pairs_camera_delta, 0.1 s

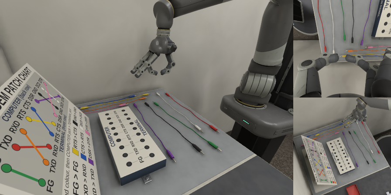R 61 -117 731, -7 90 44, -92 12 -38, 17, tips 0 -21 158, 30 125 157, 0 19 160, -30 125 157. Base. Camera 1213, 1 -89 -46

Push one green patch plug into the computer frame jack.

position x=-7 y=+45 z=+4 rotation rx=+0.0 ry=-4.3 rz=-2.3 grip=+1 thumb thumb_x=+0 thumb_y=+0 thumb_z=+0 index index_x=+0 index_y=+0 index_z=+0 middle middle_x=+0 middle_y=+0 middle_z=+0 ring ring_x=+0 ring_y=+0 ring_z=+0 | base forward=+0 left=+0 turn_left=+0.0
